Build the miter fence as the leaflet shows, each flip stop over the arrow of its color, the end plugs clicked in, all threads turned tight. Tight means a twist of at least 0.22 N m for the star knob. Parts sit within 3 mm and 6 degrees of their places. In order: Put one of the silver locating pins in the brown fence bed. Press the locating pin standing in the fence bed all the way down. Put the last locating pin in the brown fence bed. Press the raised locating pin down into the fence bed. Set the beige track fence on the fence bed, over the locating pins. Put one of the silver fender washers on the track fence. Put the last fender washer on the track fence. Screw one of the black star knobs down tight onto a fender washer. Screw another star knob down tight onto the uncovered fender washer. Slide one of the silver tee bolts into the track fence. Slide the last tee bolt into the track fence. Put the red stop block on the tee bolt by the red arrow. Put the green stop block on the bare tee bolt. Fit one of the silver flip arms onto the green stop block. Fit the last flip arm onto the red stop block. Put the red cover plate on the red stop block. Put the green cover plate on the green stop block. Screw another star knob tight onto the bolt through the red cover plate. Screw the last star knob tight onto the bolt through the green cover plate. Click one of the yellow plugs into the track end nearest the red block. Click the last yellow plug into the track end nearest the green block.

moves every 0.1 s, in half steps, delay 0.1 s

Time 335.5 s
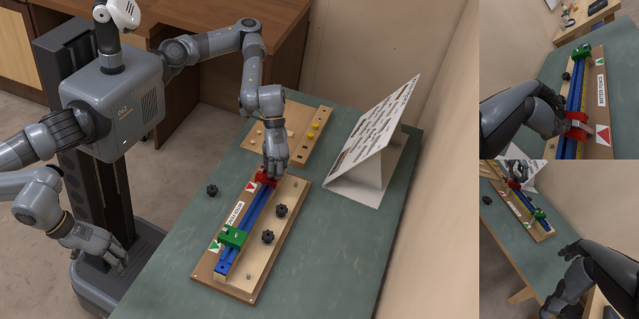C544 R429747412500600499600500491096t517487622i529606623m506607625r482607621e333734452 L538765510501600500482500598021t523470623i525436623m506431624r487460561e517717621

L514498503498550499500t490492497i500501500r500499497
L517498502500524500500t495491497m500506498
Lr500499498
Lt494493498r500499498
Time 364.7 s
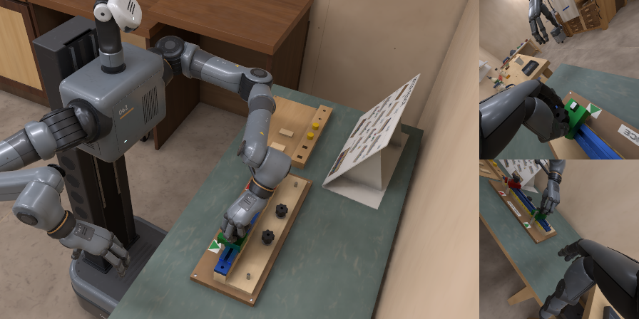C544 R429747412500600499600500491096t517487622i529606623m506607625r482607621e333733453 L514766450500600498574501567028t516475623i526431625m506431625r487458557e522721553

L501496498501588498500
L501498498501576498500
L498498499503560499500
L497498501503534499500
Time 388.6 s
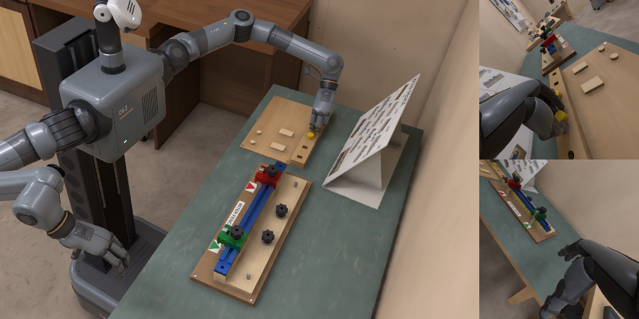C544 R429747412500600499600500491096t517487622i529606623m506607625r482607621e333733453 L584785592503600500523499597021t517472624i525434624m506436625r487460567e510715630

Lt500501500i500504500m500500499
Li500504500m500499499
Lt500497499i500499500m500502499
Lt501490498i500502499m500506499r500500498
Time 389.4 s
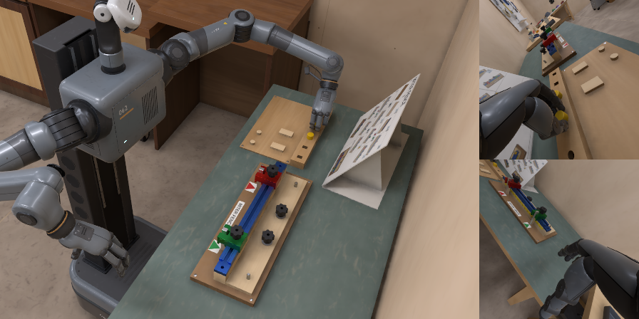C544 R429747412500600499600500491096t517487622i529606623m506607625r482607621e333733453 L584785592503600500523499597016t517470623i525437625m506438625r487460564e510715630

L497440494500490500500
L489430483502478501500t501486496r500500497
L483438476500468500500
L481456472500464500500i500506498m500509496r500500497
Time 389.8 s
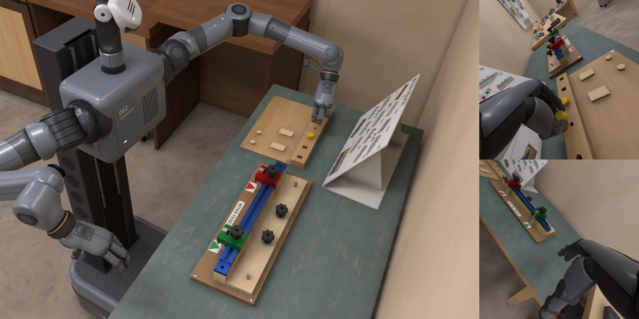C544 R429747412500600499600500491096t517487622i529606623m506607625r482607621e333733453 L583774590502600501515499599016t517470623i525438624m506438625r487460561e507709633

L480474469499462502500t501485495i499507498r500499497
L481482468499462502500t501483495i499508498m500510496
L481488468500462500500t501482495
L481490468500462500500r500499499
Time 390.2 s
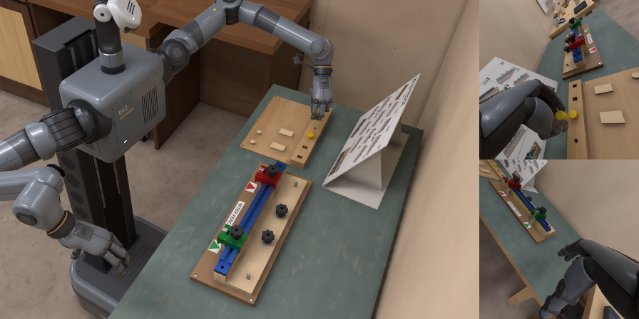C544 R429747412500600499600500491096t517487622i529606623m506607625r482607621e333733453 L579766583502600501487499599015t517469623i525438624m506438625r487459558e499701638

L479492467498462499500
L480496465500462500500
L478498464500462500500
L478498464500460500500
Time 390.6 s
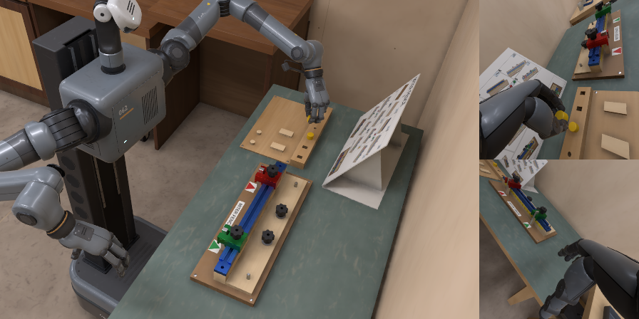C544 R429747412500600499600500491096t517487622i529606623m506607625r482607621e333733453 L575765576502600502460499591015t517469624i525438624m506438625r487458557e493696640

L477498461500460500500
L476500459500462500500
L475500458498462499500
L474500455498460499500
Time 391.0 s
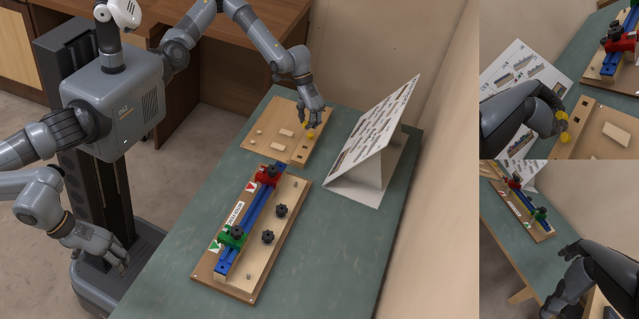C544 R429747412500600499600500491096t517487622i529606623m506607625r482607621e333733453 L570764567502600502435499576015t517469624i525438624m506438625r487458557e490693641

L473500452500460500500
L472498450500462500500
L469498446499462497500
L467500442499462497500
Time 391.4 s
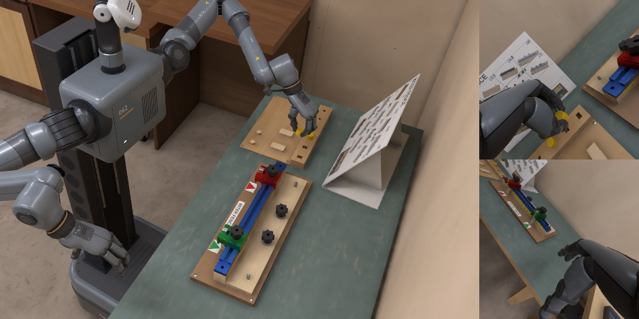C544 R429747412500600499600500491096t517487622i529606623m506607625r482607621e333733453 L563765557501600502416500555015t517469624i525438624m506438625r487458557e492696641

L462498433498462499500e558556476
L457496426500462500500m500511495r500499500e572564456
L455502422500464500500e579576439
L453512422500470500500e575576429
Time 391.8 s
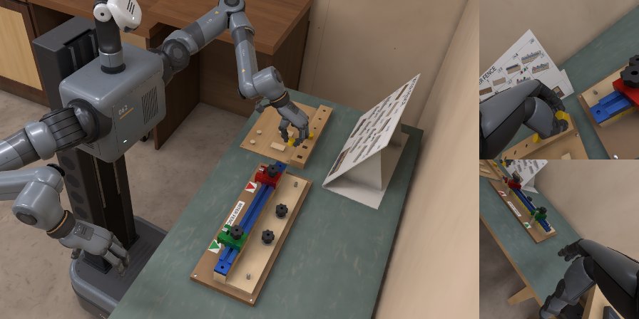C544 R429747412500600499600500491096t517487622i529606623m506607625r482607621e333733453 L555765542501600502404501529015t517469624i525438624m506438625r486458557e504707635

Re500502500 L464520439501480498500e555562436
L482524470501492498500
L495524493
L497524501499500502500
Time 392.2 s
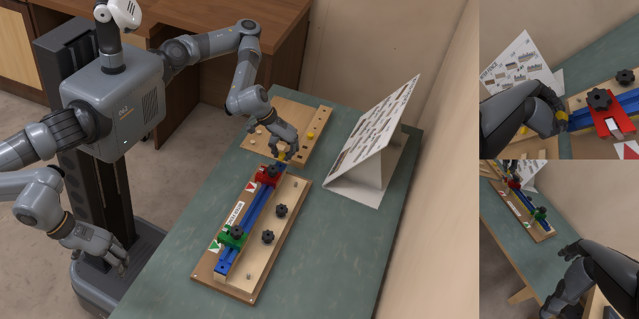C544 R429747412500600499600500491096t517487622i529606623m506607625r482607621e333733453 L548769529502600502401501513015t517469624i525438624m506438625r486457557e516720623

L499516502
hold
hold
L500500500
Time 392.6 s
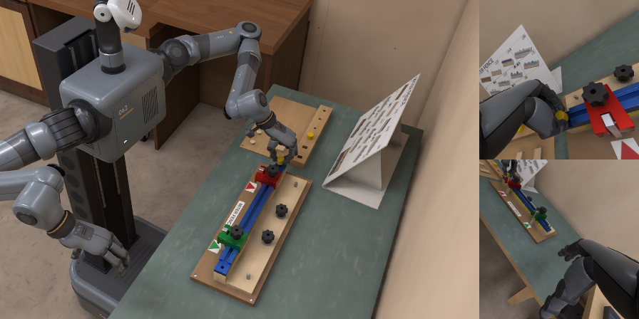C544 R429747412500600499600500491096t517487622i529606623m506607625r482607621e333733453 L548772529501600501401501513015t517469624i525438624m506438625r486457557e516722623

hold
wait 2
L502502501
L504502502499500497500
L502502501
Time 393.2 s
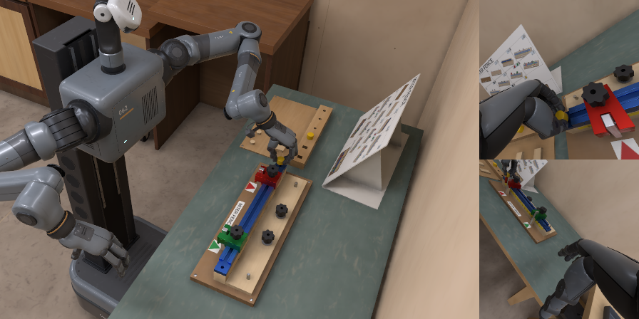C544 R429747412500600499600500491096t517487622i529606623m506607625r482607621e333733453 L548773529501600502401501513015t517469624i525438624m506438625r486457557e516722623

hold
hold
hold
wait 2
L500500500499500497500
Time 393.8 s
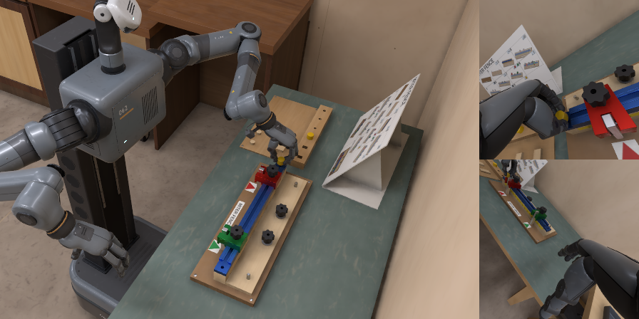C544 R429747412500600499600500491096t517487622i529606623m506607625r482607621e333733453 L548773530502600501401502513015t517469624i525438624m506438625r486457557e515722623

hold
L500502500
L500504500499500497500
L500506500
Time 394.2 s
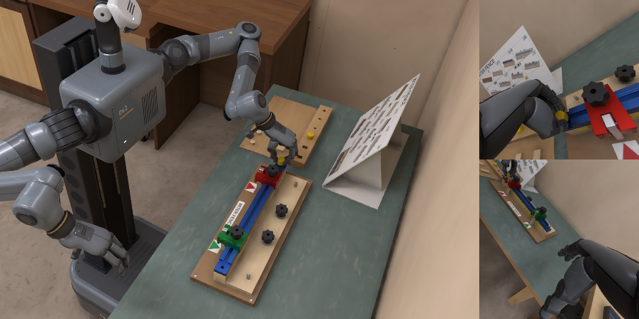C544 R429747412500600499600500491096t517487622i529606623m506607625r482607621e333733453 L548773529503600501401503513015t517469624i525438624m506438625r486457557e515722623

L498506499
L498508499
L500506500
hold
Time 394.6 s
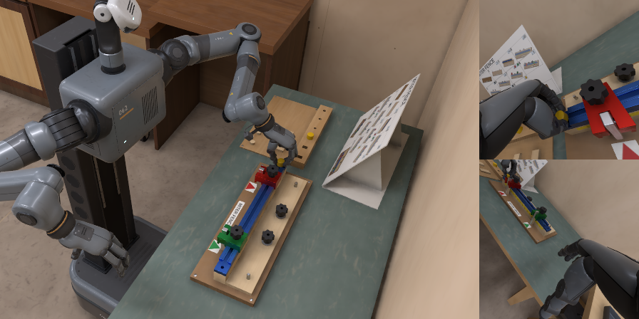C544 R429747412500600499600500491096t517487622i529606623m506607625r482607621e333733453 L548775529504600501401504513015t517469624i525438624m506438625r486457557e515723623

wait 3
Lt503471488i499514495m500518491r500501501
L500502500t506456475i498523490m500525485
L500508500t508452470i498525488m500527483
L497514501t508452471i498526488m500528483r500500499
